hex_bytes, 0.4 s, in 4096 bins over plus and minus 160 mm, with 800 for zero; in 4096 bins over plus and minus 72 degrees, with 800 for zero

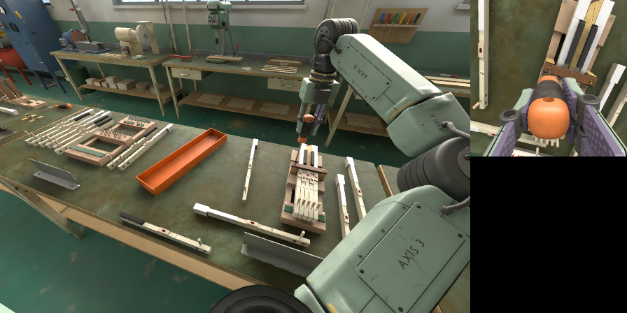R 234 299 492, 0 100 0, 100 0 -4, 31. Base. Camera 539, 0 66 76, 100 0 0

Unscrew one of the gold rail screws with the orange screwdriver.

7F67F57FF805801256D2B800800800
